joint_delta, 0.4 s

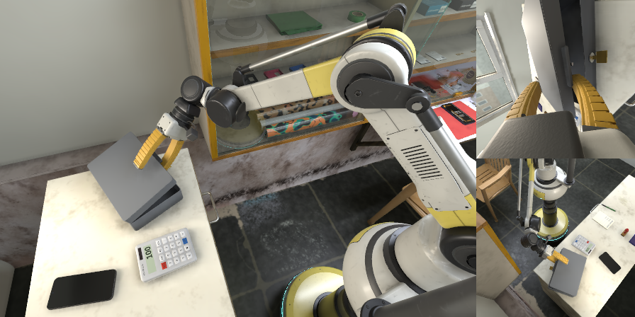R joints -31 54 125 48 79 10, 558 539 319, -22 72 -66, 19 -63 -75, 65. Torso joints 204. Camera 59 493 906, 56 -27 -78, -41 -91 2

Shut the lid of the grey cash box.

R512506512501513489499
